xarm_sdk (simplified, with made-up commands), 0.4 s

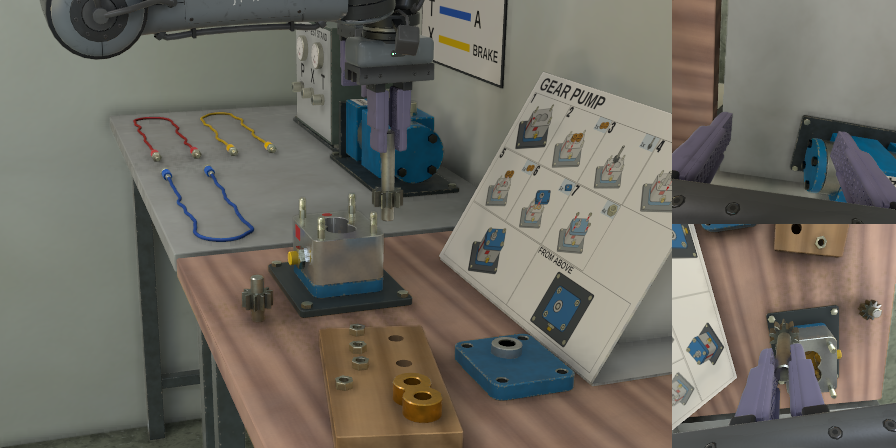R 376 -135 221, 0 0 -100, -100 -6 0, 15. L 479 282 215, 0 0 -100, 0 100 0, 94. Base. Camera -37 -1259 500, 28 91 -31, 96 -29 0
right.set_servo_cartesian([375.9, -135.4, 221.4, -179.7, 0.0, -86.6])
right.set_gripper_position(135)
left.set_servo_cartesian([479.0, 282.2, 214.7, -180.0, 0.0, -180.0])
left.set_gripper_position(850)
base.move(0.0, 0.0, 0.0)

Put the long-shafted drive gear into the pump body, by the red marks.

right.set_servo_cartesian([351.8, -58.5, 234.7, -180.2, 0.1, -82.9])
right.set_gripper_position(0)
base.move(-0.2, -0.2, 0.0)
